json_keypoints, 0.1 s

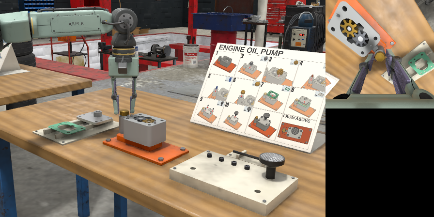R 687 323 110, 0 -1 -100, -93 37 0, 32. Base. Camera 334 -716 420, 40 87 -28, 91 -41 1
{"arm": {"points": [687.7, 324.1, 229.6, 711.5, 313.6, 109.7, 663.3, 332.6, 109.6]}, "base": [0.0, 0.0, 0.000]}

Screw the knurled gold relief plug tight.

{"arm": {"points": [687.3, 323.9, 229.9, 713.2, 326.4, 109.9, 661.8, 319.4, 109.9]}}
